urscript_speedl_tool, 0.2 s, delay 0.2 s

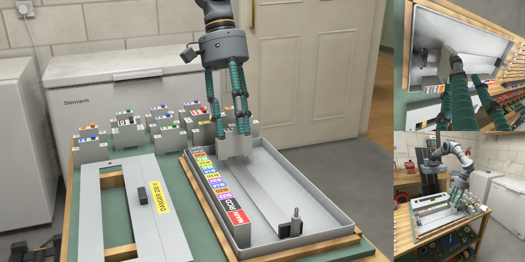R 67 313 727, 11 91 -41, 95 -21 -23, 52. Base. Camera 428, -2 40 92, 100 5 0

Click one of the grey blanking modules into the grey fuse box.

speedl(in_tool([0.046, -0.023, 0.032, 0.00, 0.00, 0.00]), a=5)
rq_move(170)
set_base([0.000, 0.000, 0.00])
